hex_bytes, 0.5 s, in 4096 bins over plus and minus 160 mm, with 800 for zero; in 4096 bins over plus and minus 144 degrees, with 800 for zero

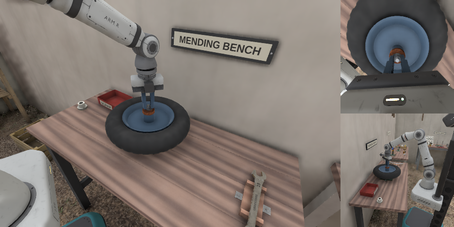R -73 341 538, 0 100 0, 96 0 28, 18. Base. Camera 507, 2 58 82, 100 -4 0

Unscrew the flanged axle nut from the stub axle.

7FA80B7F0800802479FFF800800800
